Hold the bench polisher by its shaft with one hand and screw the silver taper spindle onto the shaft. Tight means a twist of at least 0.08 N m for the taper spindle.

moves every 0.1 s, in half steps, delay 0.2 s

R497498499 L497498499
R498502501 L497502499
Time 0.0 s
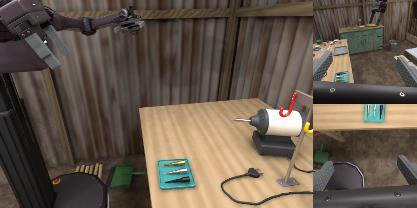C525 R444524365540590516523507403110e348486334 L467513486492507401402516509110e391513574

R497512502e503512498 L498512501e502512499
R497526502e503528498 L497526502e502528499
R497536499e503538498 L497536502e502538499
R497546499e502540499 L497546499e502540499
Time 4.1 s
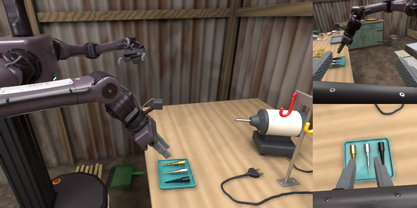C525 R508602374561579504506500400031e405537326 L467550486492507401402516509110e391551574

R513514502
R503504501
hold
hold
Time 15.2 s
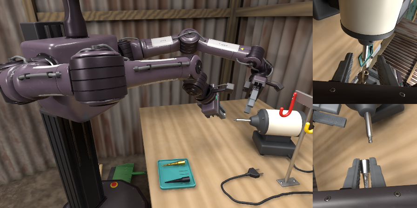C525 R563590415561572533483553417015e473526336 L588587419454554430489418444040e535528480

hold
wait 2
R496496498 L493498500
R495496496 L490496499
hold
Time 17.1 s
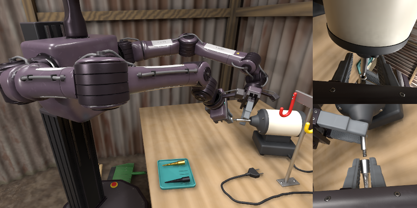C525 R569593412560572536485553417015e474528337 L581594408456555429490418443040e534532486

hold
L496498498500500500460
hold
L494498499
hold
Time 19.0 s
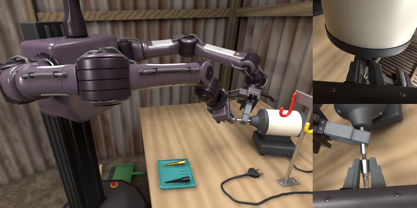C525 R571593412559573535485553416015e474527338 L580595408456555429490418443012e534533486

R502498499535500492500
R502498499536500494500
R502498499536500494500
R502498499537502491500
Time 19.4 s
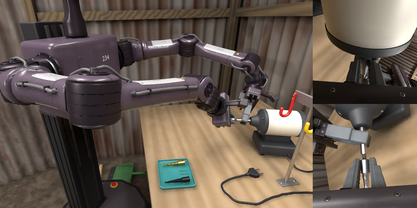C525 R571593412561561550488570430015e471534331 L580595408456555429490418443012e534533485

R502498499537502491500
R502498499536502494500
R502498499536502494500
R502498499535502492500
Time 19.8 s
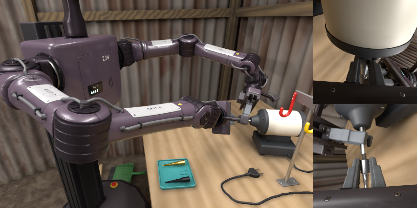C525 R571593412564542565492587452015e466547324 L580595408456555429490418443012e534533485

R502498499535502492500
R502498499536502494500
R502498499536502494500
R502498499534502494500
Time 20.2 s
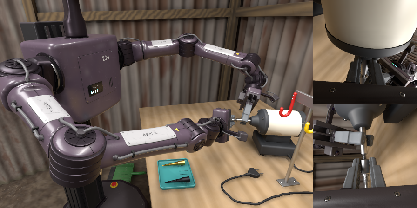C525 R571593412565520573496597477015e461559323 L580595408456555429490418443012e534533486

R497498499521502496500
R496498500
hold
R494498501
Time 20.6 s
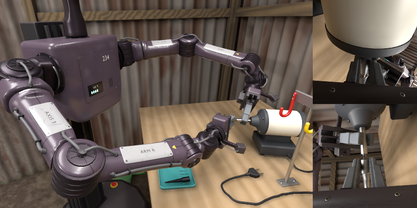C525 R571593412566503575499600496015e458569326 L580595408456555429490418443012e534533486

hold
hold
R496498500
R497498499500500500511
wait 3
R497498499
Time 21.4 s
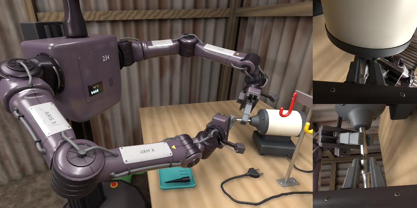C525 R571593412566504575499600496023e458570325 L580595408456555429490418443012e534533486

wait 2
R497498499499514498500e500500500
R497498499494528499500
R497498499492532498500
R496498498492534498500
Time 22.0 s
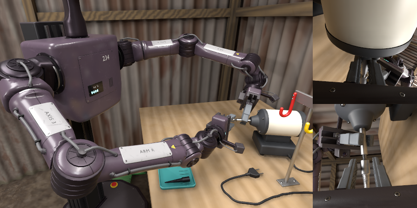C525 R571593412569504572499600496026e458570325 L580595408456555429490418443012e534533486

R497498499492534498500
R497496499492534498500
R497498499491534496500
R497498499491534496500
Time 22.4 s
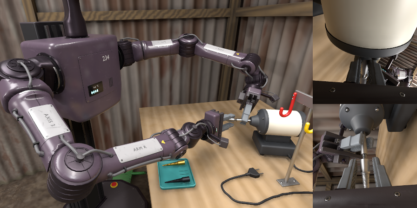C525 R571593412585507552498599490026e456572325 L580595408456555429490418443012e534533485

R497498499492532495500
R497498499492532495500
R497500499492534495500
R498496501491534494500
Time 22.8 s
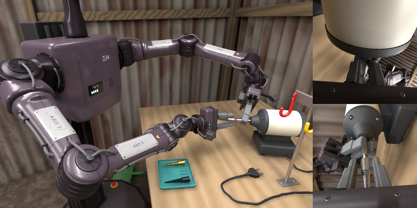C525 R571593412596507529497599483026e458577331 L580595408456555429490418443012e534533485

R498498501490532495500
R499498498491532494500e534502566
R498498497490534492500
R497496499483532492500
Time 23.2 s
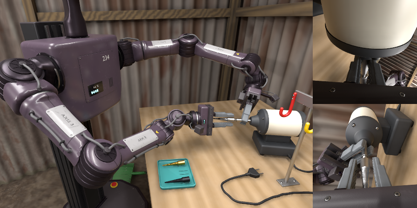C525 R571593412600505504496597477026e463580342 L580595408456555429490418443012e534533485

R496496500449518501500
R497496499411506512500
R498496497396502517500e535440495
R497496499391500518500
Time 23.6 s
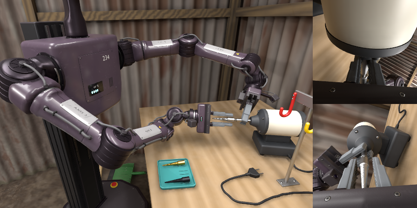C525 R571594412599500484493591459026e470578355 L580595408456555429490418443012e535533485

R497496499391500518500
R497498499394500518500
R497498499392500519500
R497498499401500518500
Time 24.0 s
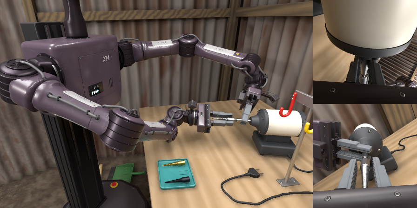C525 R571593412599500483484531406026e477564354 L580595408456555429490418443012e534533486

R497498499439500512500
hold
R496498500498500501500
R496498498502500499484
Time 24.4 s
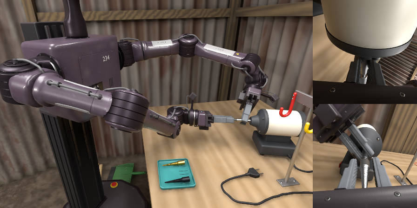C525 R571593412599500483484464408026e480552355 L580595408456555429490418443012e534533486

R497498499502500499500
hold
hold
hold
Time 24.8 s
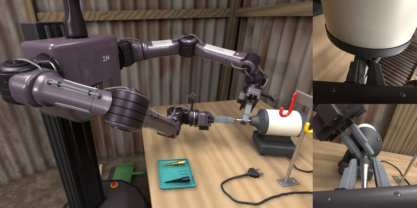C525 R571593412599500483484463409026e480552355 L580595408456555429490418443012e534533486

hold
R496498500508500498500
R496498500545500493494
R496498500585500485500
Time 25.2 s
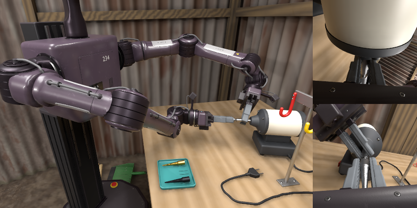C525 R571593412598500483484464408016e480552355 L580595408456555429490418443012e534533486

R496498500605500480500
R496498500610500480500
R496498500611500481500
R496498500611498481500
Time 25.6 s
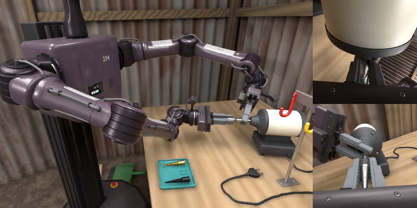C525 R571593412598500483483526405016e478561355 L580595408456555429490418443012e534533486

R496498500608500481500
R496498500608500481500
R496498500611500481500
R496498500611500481500e464552517
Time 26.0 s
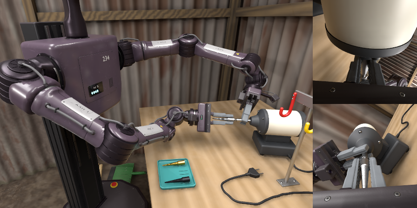C525 R571593412598500483492589455016e472576355 L580595408456555429490418443012e534533486

R496498500608500481500
R496498500608500481500
R496498500611500481500e465542526
R496498500611500481500
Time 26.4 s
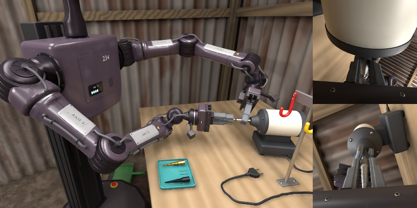C525 R571593412598500483506594535016e464588359 L580595408456555429490418443012e534533485

R496498500608500481500
R496498500608500481500e466532533
R496498500608500481500e477520524
R496498500610500480500e488510512
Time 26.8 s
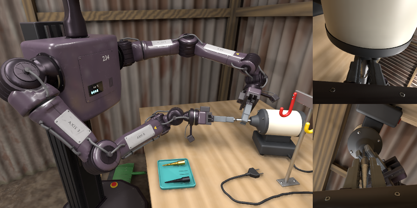C525 R571593412598500482516537592016e455597365 L580595408456555429490418443012e534533485

R496498500610500480500e498502504
R496498500608498481500e501500502
R496498500608498481500e500498500
R496498500608500481500e501498502
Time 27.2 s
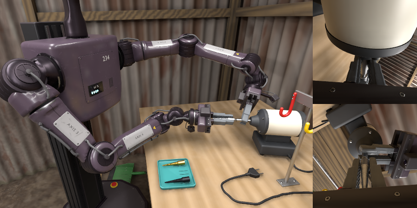C525 R571593412598500482516455588016e452600368 L580595408456555429490418443012e534533485

R496498500608500481500e503498501
R496498500608498481500e502498499
R496498500608498481500e503498501
R496498500608500481500e503500501
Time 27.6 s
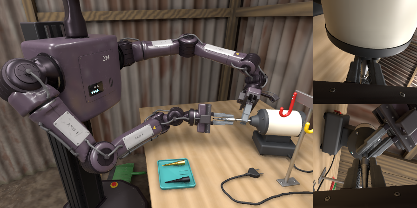C525 R572593412598500483505404527016e452600368 L580595408456555429490418443012e534533485

R496498500608500481500e500502504
R496498500602500482510e499500503
R496498500564500489508
R496498500521500496500
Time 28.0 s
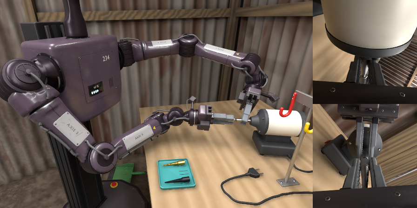C525 R572593412598500483491415449016e452600368 L580595408456555429490418443012e534533485

hold
Re507496496
hold
hold
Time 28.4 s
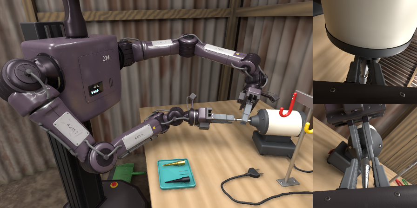C525 R571593412599500483489426434024e452600369 L580595408456555429490418443012e534533485

hold
R499496498458500507500
R499496498415500515500e531472474
R498498497400500517500
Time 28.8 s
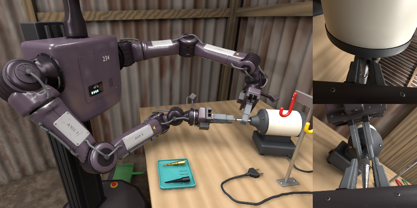C525 R571594412598500483489423437024e452600368 L580595408456555429490418443012e534533485

R498498497398500518500e534464472
R497498499400500517500
R497498499400500517500e536458478
R497498499398500518500
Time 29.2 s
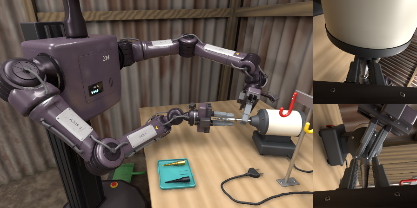C525 R572593412599500483501400508024e459593362 L580595408456555429490418443012e534533485

R499496498398500518500e533454482
R497498499400500517500
R496498498400500517500e532450487
R496498500401500518500
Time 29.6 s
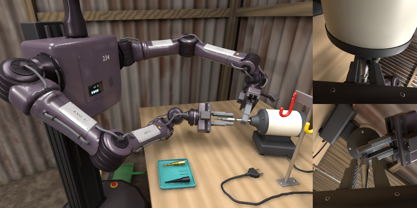C525 R572593412599500483513435575024e466584357 L580595408456555429490418443012e534533485

R497496499398500518500e533442492
R497498499398500518500
R497496499400502517500
R497498502400500517500e524440501
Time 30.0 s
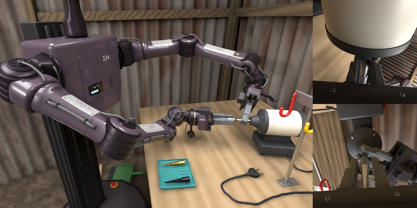C525 R572593411599500483517508598024e473572354 L580595408456555429490418443012e534533485

R496498500401500518500
R497498499401500518500
R497498499400500517500
R497498499400500517500
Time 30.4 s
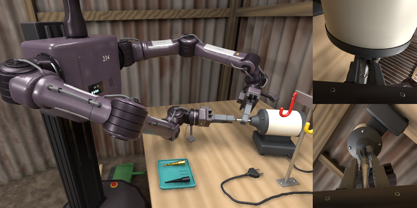C525 R572593412599500483511575565024e479558354 L580595408456555429490418443012e534533486

R496498500401502518500
R496498500401502518500
R497498499400500517500
R496498498400500517500
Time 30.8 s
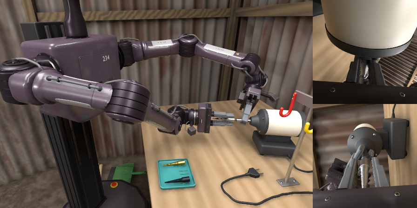C525 R572593412598500483499600493024e481548355 L580595408456555429490418443012e534533485

R496498498401500518500
R497498499401500518500
R497498499401500518500
R497498499398502518500
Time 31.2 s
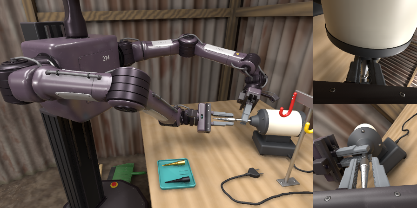C525 R572593411599500483488566426024e482540357 L580595408456555429490418443012e534533485

R497496499406502515500
R497498499442500509500
R498498497482500504500
hold
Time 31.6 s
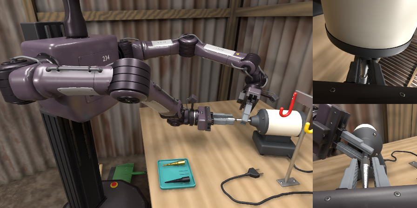C525 R572593412599499483483500401024e483536360 L580595408456555429490418443012e534533485

R497498499502500499487
hold
R497498499500500500500
hold
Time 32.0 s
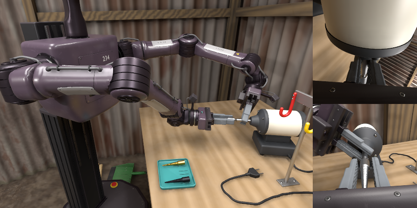C525 R572593412599500483483497402024e483535361 L580595408456555429490418443012e534533485

hold
hold
R496498500509500499494
R496498500547500492500
R496498500587500484500
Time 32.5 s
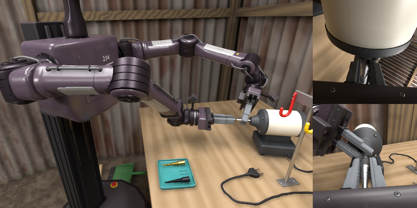C525 R572593412599500483483497402016e483535361 L580595408456555429490418443012e534533485

R496498500603500481500
R496498500608500481500
R496498500609500482500
R496498500607500484500
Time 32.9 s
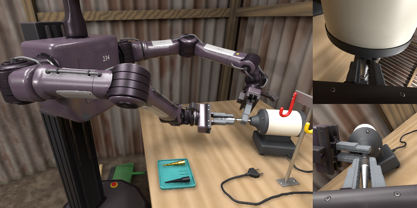C525 R572593412598500483486558420016e482538358 L580595408456555429490418443012e534533486

R496498500606500482500
R496498500608500481500
R496498500608500481500
R496498500606500482500
